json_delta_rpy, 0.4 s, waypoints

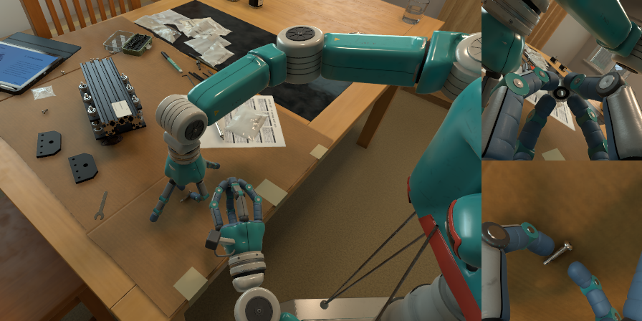R 567 -229 10, 0 0 -100, -75 66 0, 22, tips 0 -18 112, 96 0 109, 0 17 111, -96 0 109. L 477 -160 124, 17 -95 27, -14 25 96, 15, tips 0 12 123, 12 0 123, 0 -17 122, -16 0 123. Camera 510 206 602, -8 -67 -74, -100 5 7

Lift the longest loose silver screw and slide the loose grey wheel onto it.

{"right": {"position": {"x": 0.0, "y": -0.8, "z": -3.0}, "rotation": {"roll": 0.0, "pitch": -0.1, "yaw": 0.0}, "grip": 0.12, "thumb": {"thumb_x": 0.0, "thumb_y": 2.6, "thumb_z": -2.3}, "index": {"index_x": -2.5, "index_y": 0.0, "index_z": 1.3}, "middle": {"middle_x": 0.0, "middle_y": -4.9, "middle_z": -2.6}, "ring": {"ring_x": 2.8, "ring_y": 0.0, "ring_z": 2.3}}, "left": {"position": {"x": -0.1, "y": -0.1, "z": 0.1}, "grip": 0.00, "thumb": {"thumb_x": 1.0, "thumb_y": -6.0, "thumb_z": -3.0}, "index": {"index_x": -7.6, "index_y": -1.0, "index_z": -4.1}, "middle": {"middle_x": 4.0, "middle_y": 9.0, "middle_z": -4.0}, "ring": {"ring_x": 10.0, "ring_y": -1.0, "ring_z": -4.9}}}
